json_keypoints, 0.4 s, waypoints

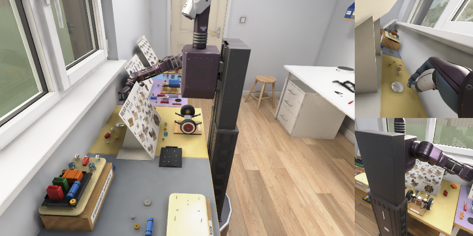R 484 -211 120, -1 45 -89, 53 76 38, 0, tips 12 32 105, 15 41 105, 5 37 61, -8 34 55, -18 33 49. Base. Camera 100 983 734, 3 -86 -50, -100 -6 3
{"arm": {"points": [486.0, -265.0, 227.1, 479.2, -218.5, 116.3, 489.8, -203.3, 123.8], "thumb": [12.0, 32.3, 104.8], "index": [15.1, 41.3, 104.9], "middle": [5.3, 36.8, 60.9], "ring": [-8.3, 33.8, 54.6], "little": [-17.9, 33.0, 49.3]}, "base": [0.0, 0.0, 0.000]}

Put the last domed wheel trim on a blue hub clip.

{"arm": {"points": [519.6, -189.9, 190.9, 530.7, -149.1, 78.2, 535.6, -131.6, 86.7], "thumb": [12.8, 36.2, 103.8], "index": [14.8, 42.3, 104.4], "ring": [-8.3, 33.8, 54.7], "little": [-17.5, 33.0, 49.1]}, "base": [-0.2, 0.0, 0.000]}
